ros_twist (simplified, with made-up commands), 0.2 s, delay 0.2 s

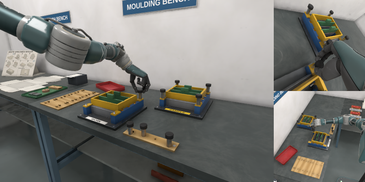R 620 -386 100, 2 0 -100, 63 -78 1, 17, tips 12 31 124, 22 61 125, 3 65 125, -10 43 56, -22 42 51. Base. Camera -40 -820 347, 79 54 -30, 56 -83 -3

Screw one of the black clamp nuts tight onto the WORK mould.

twist: {linear: {x: -0.002, y: 0.001, z: 0.000}, angular: {x: 0.00, y: 0.02, z: -0.03}}
gripper: {position: 0.020}
thumb: {thumb_x: -0.010, thumb_y: -0.035, thumb_z: 0.010}
index: {index_x: 0.000, index_y: 0.025, index_z: 0.006}
middle: {middle_x: -0.003, middle_y: 0.026, middle_z: 0.008}
ring: {ring_x: 0.000, ring_y: 0.000, ring_z: 0.000}
little: {little_x: 0.000, little_y: 0.000, little_z: 0.000}
cmd_vel: {linear: {x: 0.000, y: 0.000}, angular: {z: 0.00}}
